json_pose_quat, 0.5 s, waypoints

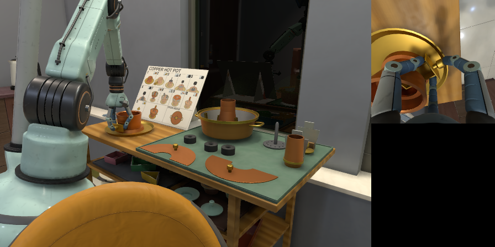R 260 427 40, -4 0 -100, -86 52 4, 46, tips 0 -30 146, 26 15 146, -29 16 146. Base. Camera -163 -704 389, 55 79 -28, 82 -57 -1
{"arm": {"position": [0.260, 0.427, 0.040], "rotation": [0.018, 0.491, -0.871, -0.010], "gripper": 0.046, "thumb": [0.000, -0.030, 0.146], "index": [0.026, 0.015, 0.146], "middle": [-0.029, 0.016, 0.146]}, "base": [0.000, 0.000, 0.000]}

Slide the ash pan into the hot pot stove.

{"arm": {"position": [0.263, 0.429, 0.045], "rotation": [-0.028, 0.492, -0.870, -0.005], "gripper": 0.098, "thumb": [0.000, -0.062, 0.146], "index": [0.052, 0.030, 0.146], "middle": [-0.055, 0.032, 0.146]}}
